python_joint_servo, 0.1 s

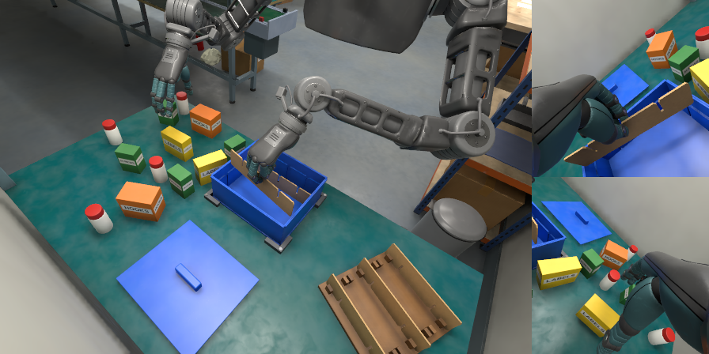R joints -9 38 12 132 40 -83 10, 438 -340 181, 0 0 -100, 99 15 1, 96, tips 15 -12 123, 21 106 124, 4 106 125, -13 107 122. L joints 46 22 -66 105 20 -78 52, 518 -28 136, 6 -2 -100, -95 31 -6, 0, tips 15 -42 124, 24 -54 125, 6 -54 125, -10 -43 55. Torso joints 398. Base. Camera 922 167 630, -61 -27 -74, -48 87 8
right.servo_j([-0.154, 0.667, 0.209, 2.296, 0.697, -1.450, 0.169])
right.gripper.move(0.096)
right.move_thumb(0.015, -0.012, 0.123)
right.move_index(0.021, 0.106, 0.124)
right.move_middle(0.004, 0.106, 0.125)
right.move_ring(-0.013, 0.107, 0.122)
left.servo_j([0.809, 0.377, -1.158, 1.837, 0.351, -1.353, 0.906])
left.gripper.move(0.000)
left.move_thumb(0.015, -0.042, 0.124)
left.move_index(0.024, -0.054, 0.125)
left.move_middle(0.006, -0.054, 0.125)
left.move_ring(-0.010, -0.043, 0.055)
torso.move(0.398)
base.move(0.000, 0.000, 0.000)

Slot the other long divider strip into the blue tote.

left.servo_j([0.789, 0.362, -1.161, 1.828, 0.305, -1.374, 0.964])
left.move_thumb(0.018, -0.064, 0.115)
left.move_index(0.021, -0.044, 0.121)
left.move_middle(0.005, -0.044, 0.120)
